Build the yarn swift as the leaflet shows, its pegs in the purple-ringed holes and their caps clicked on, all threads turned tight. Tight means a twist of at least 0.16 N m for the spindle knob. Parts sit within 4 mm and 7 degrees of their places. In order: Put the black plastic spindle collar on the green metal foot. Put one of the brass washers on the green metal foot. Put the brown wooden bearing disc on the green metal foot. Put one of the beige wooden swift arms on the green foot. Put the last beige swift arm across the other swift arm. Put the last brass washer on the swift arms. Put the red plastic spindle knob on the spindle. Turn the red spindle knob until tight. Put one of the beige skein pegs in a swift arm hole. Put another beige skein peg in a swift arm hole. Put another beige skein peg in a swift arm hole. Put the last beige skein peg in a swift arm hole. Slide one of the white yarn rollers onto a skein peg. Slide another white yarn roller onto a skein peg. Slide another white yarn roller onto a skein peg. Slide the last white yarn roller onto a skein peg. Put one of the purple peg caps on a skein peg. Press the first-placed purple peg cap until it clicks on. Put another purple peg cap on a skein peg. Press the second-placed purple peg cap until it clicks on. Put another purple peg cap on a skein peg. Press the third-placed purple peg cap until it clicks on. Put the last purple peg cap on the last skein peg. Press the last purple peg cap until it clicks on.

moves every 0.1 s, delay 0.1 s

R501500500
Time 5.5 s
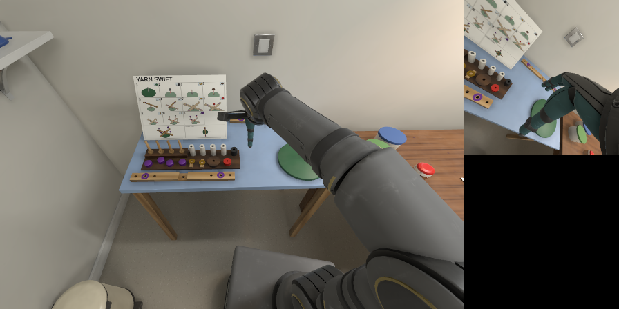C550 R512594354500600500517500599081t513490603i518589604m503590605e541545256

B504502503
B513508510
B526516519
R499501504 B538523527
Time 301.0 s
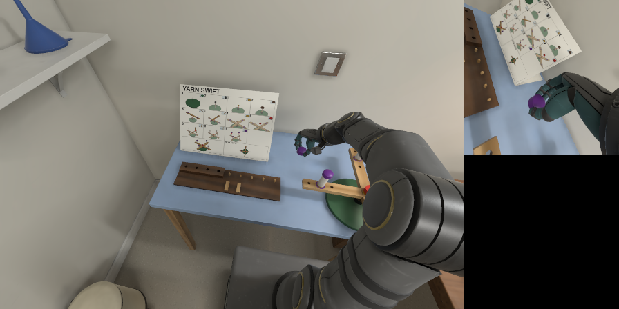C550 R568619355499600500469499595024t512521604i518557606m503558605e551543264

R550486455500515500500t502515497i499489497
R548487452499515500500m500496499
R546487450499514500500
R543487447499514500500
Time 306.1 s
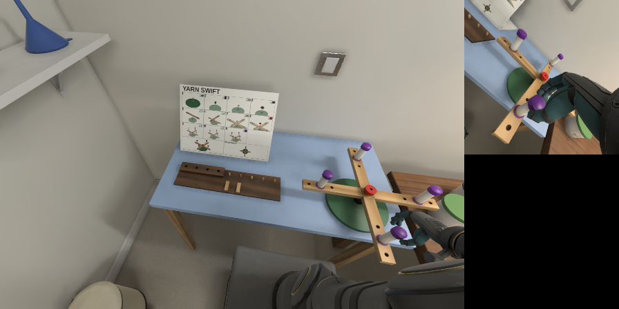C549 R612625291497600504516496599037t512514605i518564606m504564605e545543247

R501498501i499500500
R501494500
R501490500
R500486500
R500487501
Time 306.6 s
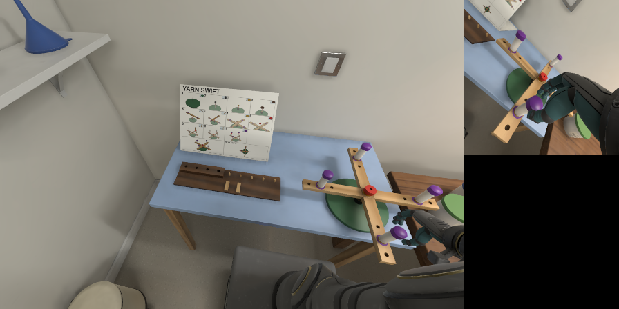C549 R612622291497600504516496599037t512514605i517564606m504564605e544543246

R500491501
hold
hold
hold
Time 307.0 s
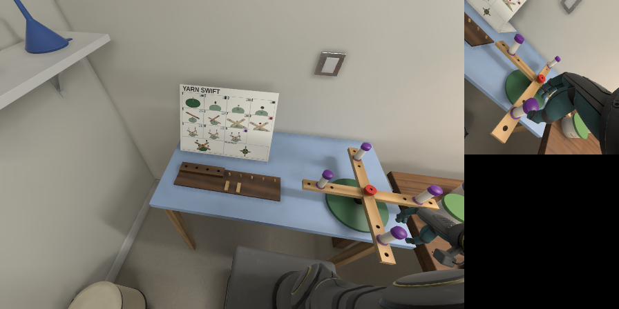C549 R612620291497600504516496599038t512514605i517564606m504564605e543544245

hold
R500498501498500498500t501506500i500494500m500495500
R500496501497500497500
R500495501498500497500t500506500i500493500m500495500
R500496501499500498500t500505500i500493500m500495500
R500498501t500505500i500493500m500495500
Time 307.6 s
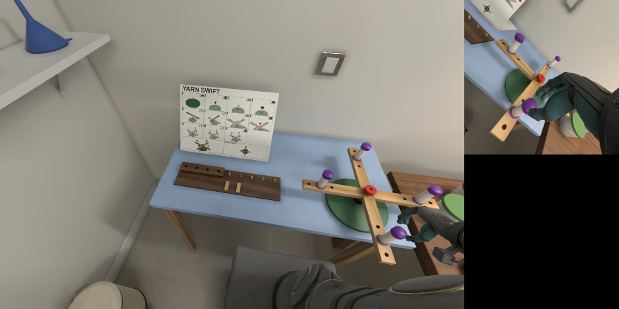C549 R612619291500600502516498599026t513520605i517557606m504559605e541544244

Rt500505500i500493500m500495500
R500501501t500505500i500493500m500495500
Rt500505500m500495500
R501503501t500506500m500495500
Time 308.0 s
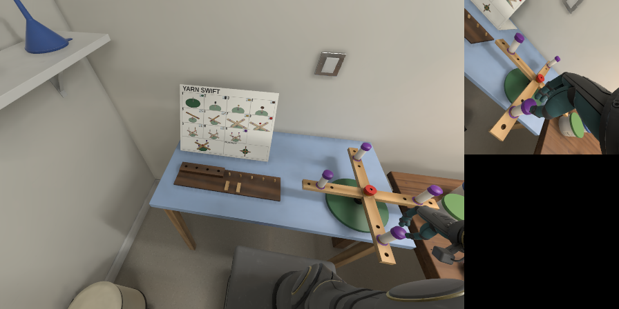C549 R612619291500600502516498599015t513525605i517550606m504554605e541544244

R501503501t500504500i500499499m500497500
R500504501t500505498i500496498m500498499
R500505501t500502500i500500499m500497500
R500506500501500500500i500501500m500498500
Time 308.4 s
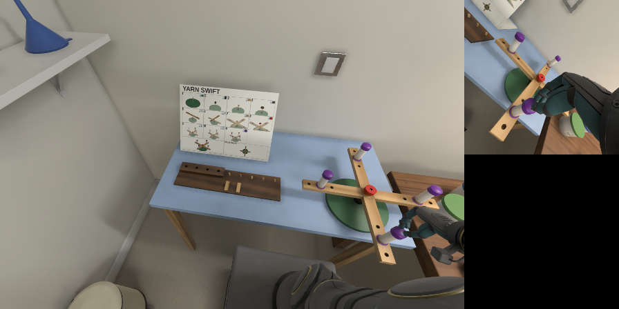C549 R612620291500600502516498599003t513531604i517545605m504549605e542544244

R500508498502500500500
R500509497503500499500
R500510497504500499500
R500510497504500499500
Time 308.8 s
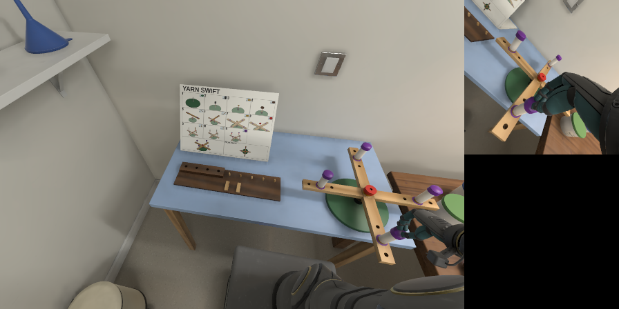C549 R612623290501600504516496599003t513531605i517547605m504547605e542544244

R500510498503500499500
R500511498503500500500
R500513498503500500500
R500515498503500500500
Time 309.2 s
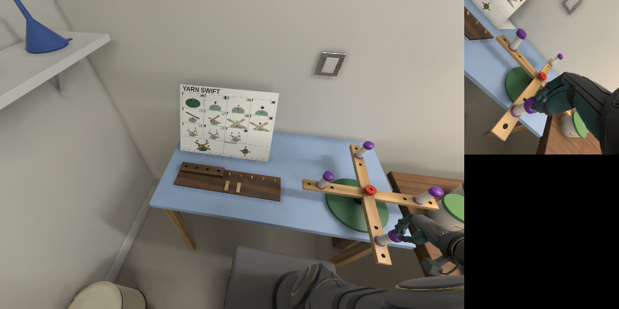C549 R612625290502600508516491598003t513531605i517547605m504547605e543544245

R500517498502500499500t500501499i501501501
R500515500
R500513501500500500500
Rt500503499i500503502m499502502
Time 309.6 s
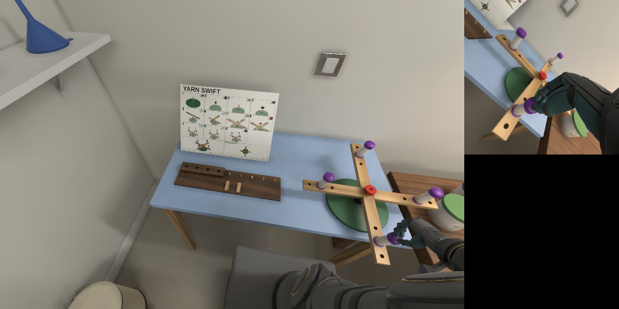C550 R609633289503599513515487598003t513529605i518545604m504546604e543549244

Rt500504499i500504502
Ri500505502
Rt501505499m500503502
Ri501506502m500504502
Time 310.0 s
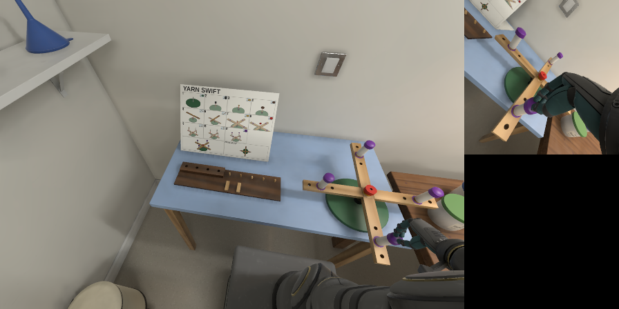C550 R609633289503599513515487598003t512529605i517544605m503545604e543549244

R500509501t501505499i501507502
R500505503498500501500t501505499m500504502
R500498504496499501500t501505499i501507502
R500487504495499501500
